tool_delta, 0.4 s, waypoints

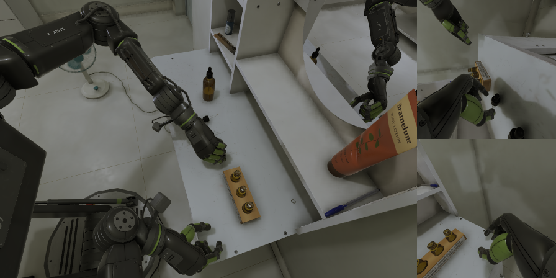R 31 538 50, 58 70 41, 57 0 -82, 17, tips 15 24 124, 15 69 125, 6 43 74, -10 40 66, -22 39 60. L 62 561 291, 73 67 13, -17 0 98, 19, tips 15 -23 124, 15 -71 125, 7 -43 74, -10 -40 66, -21 -39 60. Base. Camera 594, 4 86 51, 100 -4 0

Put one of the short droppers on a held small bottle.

Rt500500500i500500500m500500500r500500500l500500500 L511500513500500500499t500498500i499502500m500500500r500500500l501500499 B500500500
